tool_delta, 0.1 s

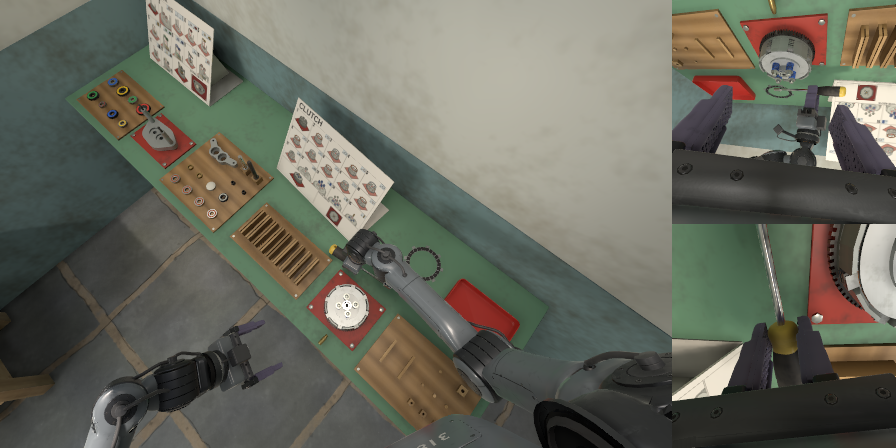R 60 945 233, -4 100 4, -54 1 -84, 27. L -162 761 -9, 58 76 29, -46 1 89, 93. Base. Head -23 69. Camera 1788, 0 93 36, 100 0 0

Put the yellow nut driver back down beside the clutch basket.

R512494531499506511474 L500501499500500500500 B500500500
